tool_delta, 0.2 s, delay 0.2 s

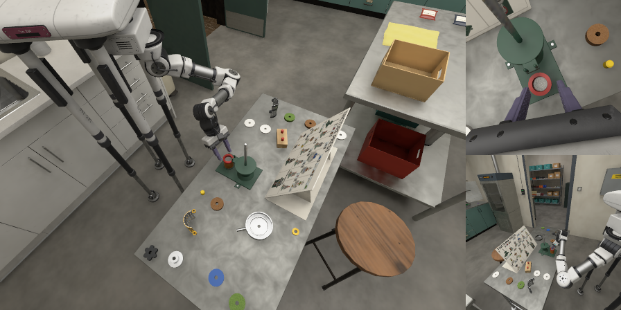R -79 826 546, 30 90 -30, -70 -1 -72, 50. Base. Camera 928, -4 84 54, 100 5 0

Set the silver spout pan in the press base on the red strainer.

R547567478510503480466 B500500500
